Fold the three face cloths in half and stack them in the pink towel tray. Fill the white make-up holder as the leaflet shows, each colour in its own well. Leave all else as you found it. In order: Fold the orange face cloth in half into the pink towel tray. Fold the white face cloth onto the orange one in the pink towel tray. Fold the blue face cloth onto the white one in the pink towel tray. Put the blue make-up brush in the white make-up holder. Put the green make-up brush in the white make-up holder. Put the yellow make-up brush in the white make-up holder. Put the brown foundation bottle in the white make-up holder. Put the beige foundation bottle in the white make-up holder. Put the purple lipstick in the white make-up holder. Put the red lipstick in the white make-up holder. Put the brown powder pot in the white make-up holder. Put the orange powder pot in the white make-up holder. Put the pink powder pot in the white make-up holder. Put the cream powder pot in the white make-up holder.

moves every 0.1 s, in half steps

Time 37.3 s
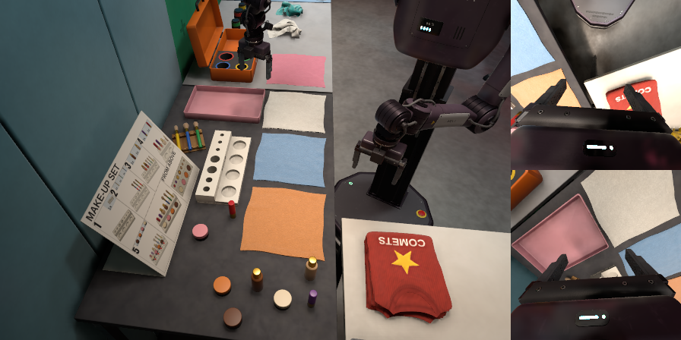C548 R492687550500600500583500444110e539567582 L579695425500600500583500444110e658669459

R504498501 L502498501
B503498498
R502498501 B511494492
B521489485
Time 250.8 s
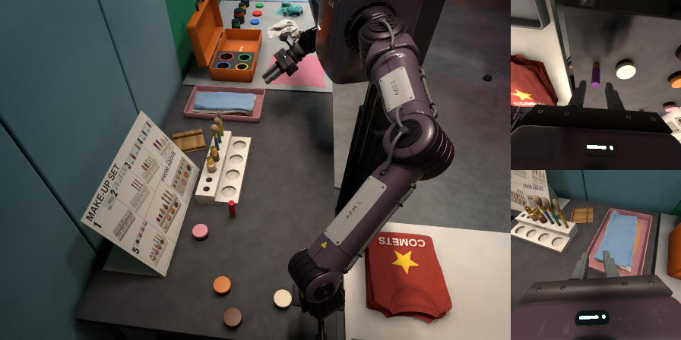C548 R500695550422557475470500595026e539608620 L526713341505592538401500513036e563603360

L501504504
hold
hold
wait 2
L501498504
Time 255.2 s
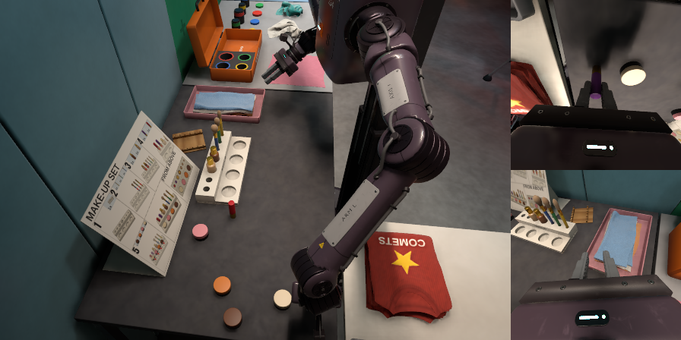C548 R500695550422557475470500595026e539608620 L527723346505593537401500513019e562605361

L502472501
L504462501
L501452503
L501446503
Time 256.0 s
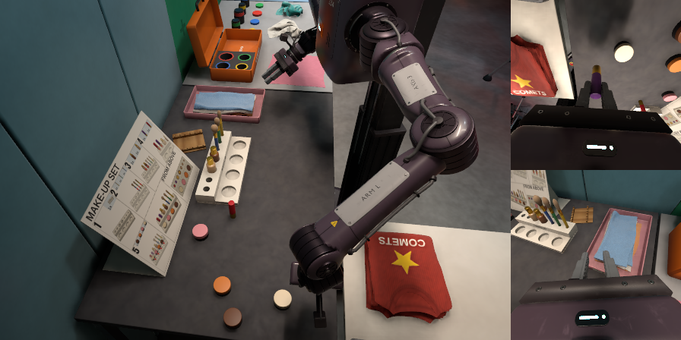C548 R501695550422557475470500595026e539608620 L524702349505593537401500513019e573600360

L462470558
L451486570
L447494574
L447496576
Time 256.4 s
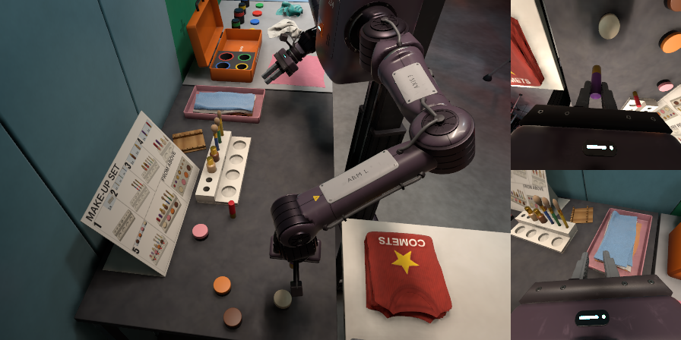C548 R500695550422557475470500595026e539608620 L513699364505593537401500513019e572599360

L450498573
L448496573
L448496573
L449496575
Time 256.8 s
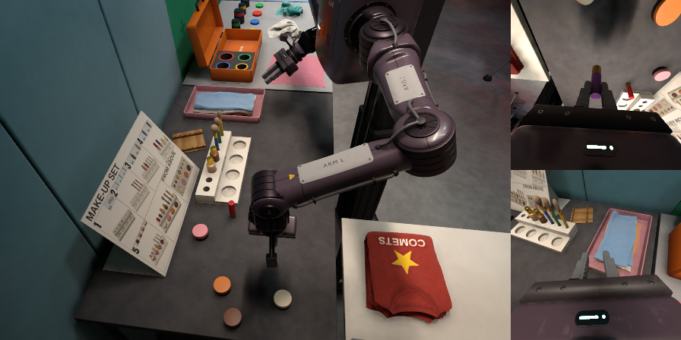C548 R500695550422557475470500595026e539608620 L502699381505593537401500513019e565601360

L449496575e451502499
L449496575
L447496574
L450498573
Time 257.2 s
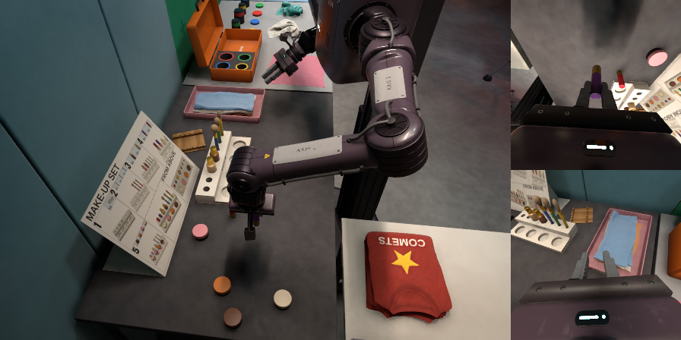C548 R500695550422557475470500595026e539608620 L490699397505593537401501513019e554602361

L448496573
L448496573
L448496573
L450498573e434504525
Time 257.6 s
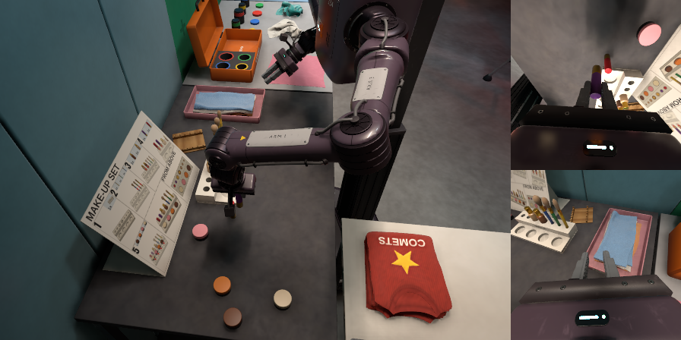C548 R500695550422557475470500595026e539608620 L478698413506593537401501513019e540604365

L450498573
L451498571
L450498573
L450498573
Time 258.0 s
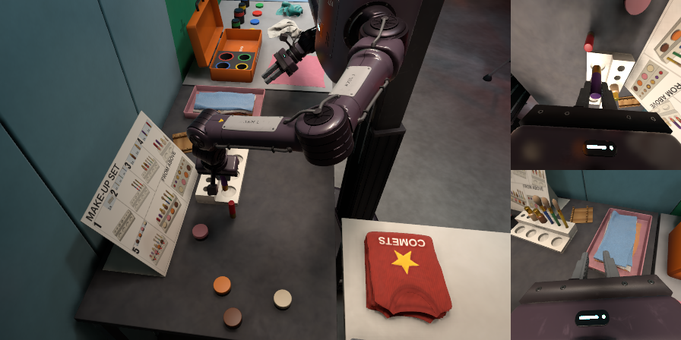C548 R500695550422557475470500595026e539608620 L466698430505593537401501513019e526606372

L448498573
L449500571
L451504570
L457508565e445506557
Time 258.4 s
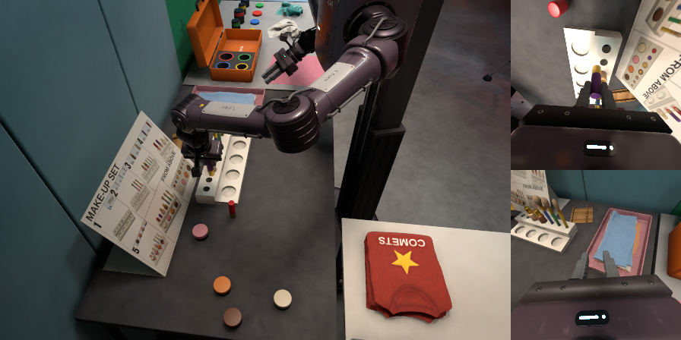C548 R500695551422557475470500595026e539608620 L454699446506593537401501513019e512608383

L472516543
L488520517
L499526502
L503526499
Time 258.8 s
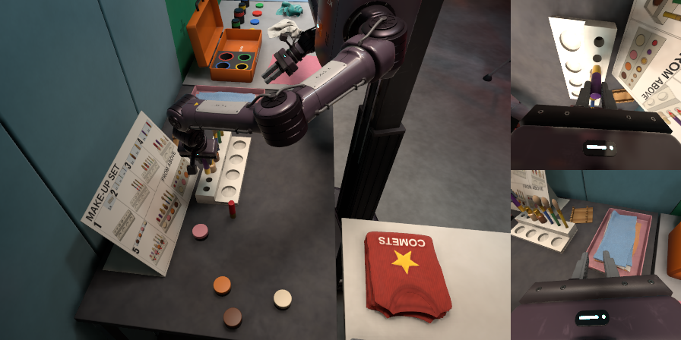C548 R500695551422557475470500595026e539608620 L451704450505593537401501513019e507610389

L503526497
L503526499
L503524499
L503518499
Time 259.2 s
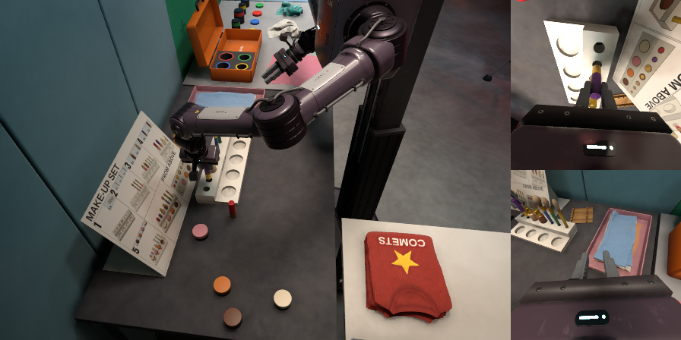C548 R500695551422557475470501595026e539608620 L451710450505593537401500513019e507613391

L503512499
L503508499
hold
hold
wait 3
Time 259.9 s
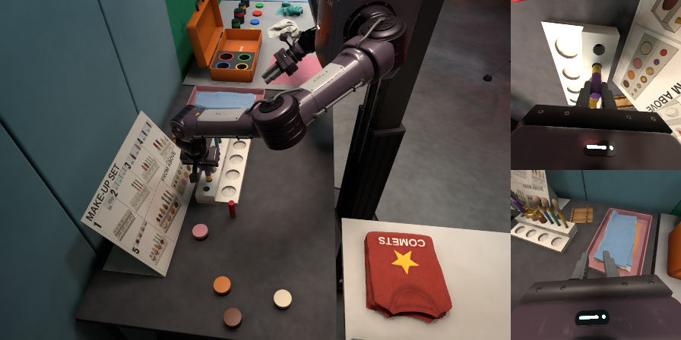C548 R500695551422557475470501595026e539608620 L451712450505593537401500513019e507614392

L504498495
hold
hold
hold
L501500498
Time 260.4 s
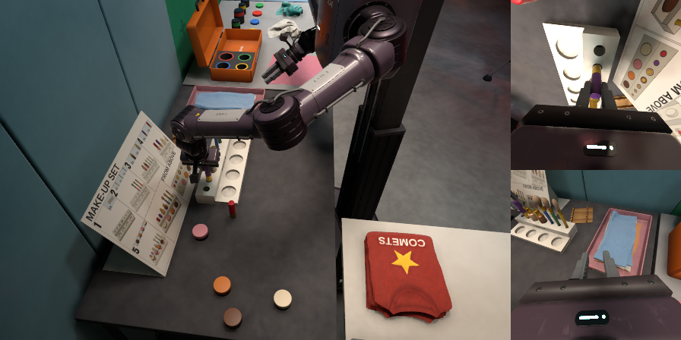C548 R500695551422557475470501595026e539608620 L451712450505593537401500513019e507614391

hold
L501502496
L503504497
L503506499
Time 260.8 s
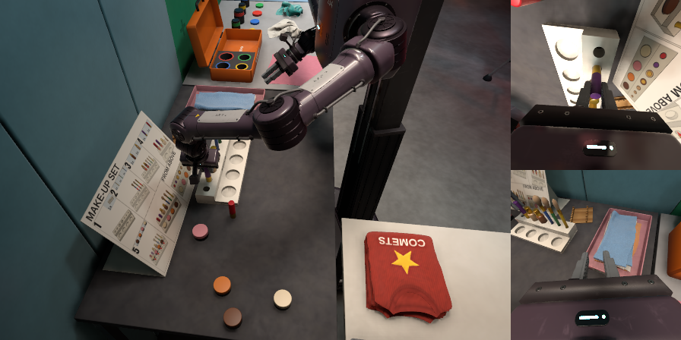C548 R500695551422557475470501595026e539608620 L451712449505593537401500513019e507615391

L503508499
hold
hold
hold
L503504499
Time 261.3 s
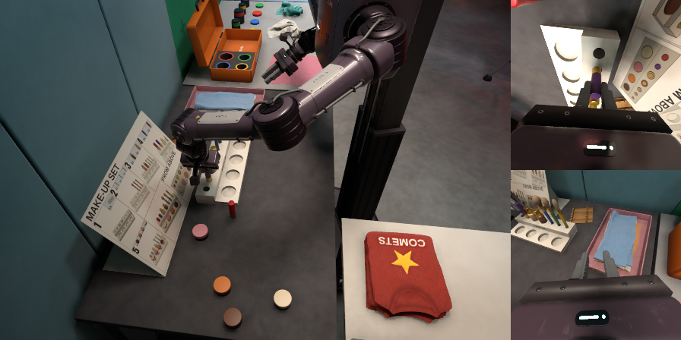C548 R500695551422557475470501595026e539608620 L451714449505593537401500513019e507615392

L503512499
L503518499
L503520499
L503520499
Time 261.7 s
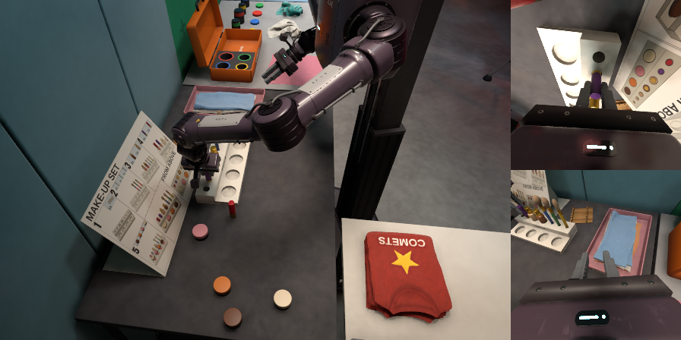C548 R500695551422557475470501595026e539608620 L451717449505593537401500513019e507617393

L503518499
L503514499
L503510499
L503506499
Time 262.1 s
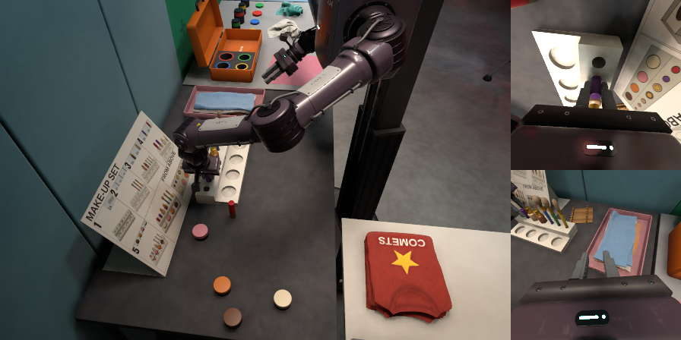C548 R500695551422557475470501595026e539608620 L451721449505593537401500513019e506619394

hold
L503500499
hold
hold
L503500499500500500517
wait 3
